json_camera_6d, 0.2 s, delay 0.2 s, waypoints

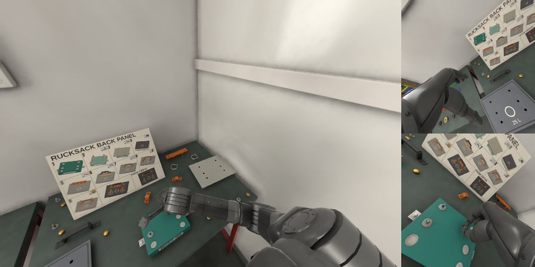R -145 328 572, 0 84 54, -62 -42 66, 0, tips 15 37 125, 16 57 126, 6 44 70, -10 40 63, -21 40 56. L -511 260 253, 0 84 54, 57 45 -69, 96, tips 15 12 123, 21 -106 124, 4 -106 125, -13 -107 122, -28 -104 102. Base. Head -35 33. Camera 1496, 0 -84 -54
{"right": {"position": [-0.145, 0.328, 0.572], "rotation": [-0.783, 0.337, -0.523, -0.622, -0.424, 0.658], "gripper": 0.000, "thumb": [0.015, 0.037, 0.125], "index": [0.016, 0.057, 0.126], "middle": [0.006, 0.044, 0.070], "ring": [-0.010, 0.040, 0.063], "little": [-0.021, 0.040, 0.056]}, "left": {"position": [-0.511, 0.260, 0.253], "rotation": [0.819, -0.314, 0.481, 0.574, 0.446, -0.687], "gripper": 0.096, "thumb": [0.015, 0.012, 0.123], "index": [0.021, -0.106, 0.124], "middle": [0.004, -0.106, 0.125], "ring": [-0.013, -0.107, 0.122], "little": [-0.028, -0.104, 0.102]}, "base": [0.000, 0.000, 0.000], "head": [-0.611, 0.575]}

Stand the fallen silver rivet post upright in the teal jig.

{"right": {"position": [-0.139, 0.307, 0.574], "rotation": [-0.788, 0.324, -0.524, -0.615, -0.428, 0.662], "gripper": 0.000, "thumb": [0.015, 0.041, 0.124], "index": [0.016, 0.053, 0.125], "middle": [0.006, 0.044, 0.070], "ring": [-0.010, 0.040, 0.063], "little": [-0.021, 0.040, 0.057]}, "left": {"position": [-0.511, 0.260, 0.252], "rotation": [0.819, -0.313, 0.482, 0.574, 0.446, -0.687], "gripper": 0.096, "thumb": [0.015, 0.012, 0.123], "index": [0.021, -0.106, 0.124], "middle": [0.004, -0.106, 0.125], "ring": [-0.013, -0.107, 0.122], "little": [-0.028, -0.104, 0.102]}, "base": [0.000, 0.000, 0.000], "head": [-0.611, 0.575]}
